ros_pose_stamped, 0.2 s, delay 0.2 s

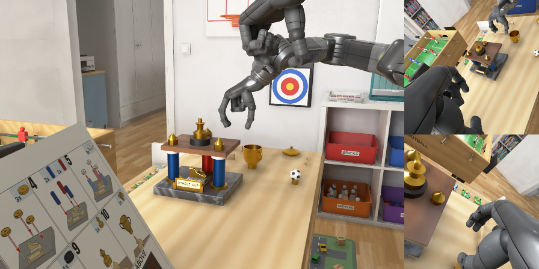R 453 -390 897, 1 0 -100, 85 -53 1, 45, tips 15 16 124, 24 76 125, 7 77 125, -10 40 66, -21 39 59. L 449 24 1080, -12 -6 -99, -50 87 0, 28, tips 16 -17 107, 16 -76 108, 6 -44 74, -10 -40 66, -21 -39 60. Base. Camera 596 604 1125, -4 -97 -25, -100 5 0
right_pose: {position: {x: 0.4532, y: -0.3901, z: 0.8974}, orientation: {x: 0.875, y: 0.485, z: 0.002, w: 0.003}}
right_gripper: {position: 0.0452}
right_thumb: {thumb_x: 0.0150, thumb_y: 0.0164, thumb_z: 0.1239}
right_index: {index_x: 0.0239, index_y: 0.0764, index_z: 0.1250}
right_middle: {middle_x: 0.0069, middle_y: 0.0768, middle_z: 0.1250}
right_ring: {ring_x: -0.0096, ring_y: 0.0402, ring_z: 0.0657}
right_little: {little_x: -0.0213, little_y: 0.0394, little_z: 0.0592}
left_pose: {position: {x: 0.4486, y: 0.0237, z: 1.0795}, orientation: {x: 0.257, y: -0.964, z: 0.016, w: 0.066}}
left_gripper: {position: 0.0276}
left_thumb: {thumb_x: 0.0159, thumb_y: -0.0172, thumb_z: 0.1070}
left_index: {index_x: 0.0161, index_y: -0.0761, index_z: 0.1078}
left_middle: {middle_x: 0.0063, middle_y: -0.0436, middle_z: 0.0739}
left_ring: {ring_x: -0.0097, ring_y: -0.0399, ring_z: 0.0661}
left_little: {little_x: -0.0211, little_y: -0.0388, little_z: 0.0595}
base: {forward: 0.0000, left: 0.0000, turn_left: 0.000}

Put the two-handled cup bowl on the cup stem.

right_pose: {position: {x: 0.4175, y: -0.4217, z: 0.8626}, orientation: {x: 0.787, y: 0.616, z: 0.002, w: 0.001}}
right_gripper: {position: 0.0450}
right_thumb: {thumb_x: 0.0152, thumb_y: 0.0163, thumb_z: 0.1238}
right_middle: {middle_x: 0.0069, middle_y: 0.0769, middle_z: 0.1250}
right_ring: {ring_x: -0.0097, ring_y: 0.0399, ring_z: 0.0653}
right_little: {little_x: -0.0209, little_y: 0.0392, little_z: 0.0593}
left_pose: {position: {x: 0.4486, y: 0.0238, z: 1.0795}, orientation: {x: 0.257, y: -0.964, z: 0.016, w: 0.066}}
left_gripper: {position: 0.0275}
left_thumb: {thumb_x: 0.0159, thumb_y: -0.0174, thumb_z: 0.1070}
left_index: {index_x: 0.0160, index_y: -0.0759, index_z: 0.1078}
left_middle: {middle_x: 0.0063, middle_y: -0.0436, middle_z: 0.0740}
left_ring: {ring_x: -0.0097, ring_y: -0.0398, ring_z: 0.0661}
left_little: {little_x: -0.0209, little_y: -0.0387, little_z: 0.0596}
base: {forward: 0.0002, left: -0.0001, turn_left: 0.000}
